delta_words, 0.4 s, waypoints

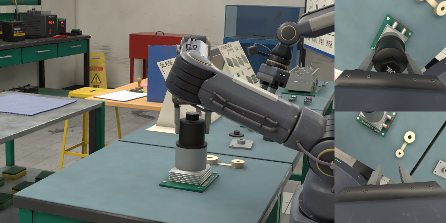R 285 315 1609, -32 94 -9, -25 0 97, 41. L 79 363 1496, 0 100 0, 100 0 10, 71. Camera 514, 1 21 98, 100 -3 0

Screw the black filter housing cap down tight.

R right 0 L left 1 tipaway 0 open 20
